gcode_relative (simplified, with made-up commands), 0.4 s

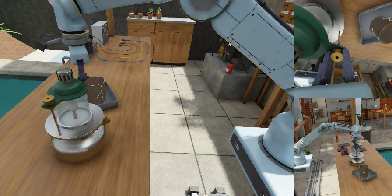R 711 -138 232, 0 -1 -100, 42 -91 1, 23. Base. Camera 504 343 460, -1 -84 -55, -100 -2 5

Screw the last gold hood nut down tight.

G91 G1 X-0.5 Y-0.2 Z0.0 A0.0 B-0.2 C-0.1 S34.4
